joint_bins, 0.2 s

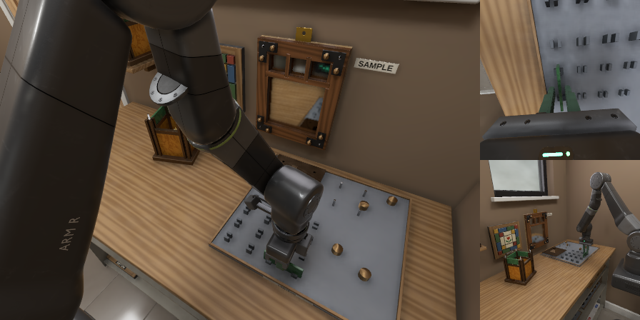R joints 16 49 99 0 33 -105, 468 -186 51, 0 0 -100, 100 -1 0, 20. Torso joints 521. Base. Camera 187 -252 596, 64 40 -66, 51 -86 -3

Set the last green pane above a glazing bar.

128 132 128 128 124 128 46 128 128 128 128
